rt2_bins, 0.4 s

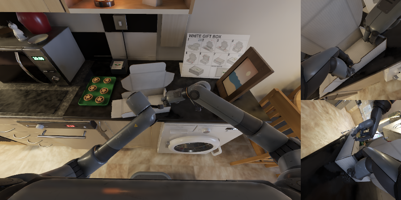R 537 -106 33, 39 13 -91, -10 99 10, 4, tips 17 42 122, 25 61 124, 6 63 124, -14 43 57. L 460 32 54, -8 -6 -100, -99 -8 8, 0, tips 18 -42 122, 24 -56 124, 6 -55 123, -14 -43 57. Base. Head 1 52. Camera 123 1 590, 61 1 -79, 1 -100 0

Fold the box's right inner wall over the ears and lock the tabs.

0 127 128 119 120 150 141 253 128 128 128 128 128 128 128 128 128 128 128 128 128 128 128 128 128 128 255 127 128 128 128 128 128 128 128 128 128 128 128 128 128 128 128 128
